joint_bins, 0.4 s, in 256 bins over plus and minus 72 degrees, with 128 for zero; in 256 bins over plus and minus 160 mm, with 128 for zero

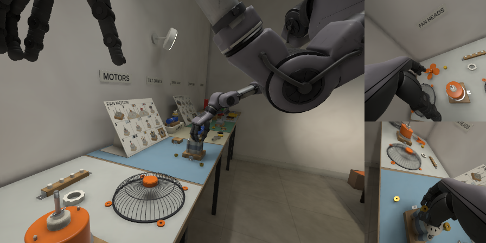R joints -36 56 114 48 -32 -4, 331 -428 106, 0 1 -100, 92 40 1, 15, tips 15 33 124, 22 62 124, 5 65 125, -12 41 58, -27 39 53. L joints 40 -20 98 -20 -101 -3, 602 157 394, 0 0 -100, -100 0 0, 96, tips 15 12 123, 26 -105 124, 5 -106 125, -16 -106 122, -40 -102 103. Torso joints 605. Base. Camera 468 399 360, -5 -98 -20, -100 4 5

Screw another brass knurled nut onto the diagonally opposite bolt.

152 131 111 193 88 28 38 128 128 128 128 128 128 128 128 128 128 128 128 128 128 128 128 128 128 128 128 128 255 128 128 128 128 128 128 128 128 128 128 128 128 128 128 128 128 128 128 128
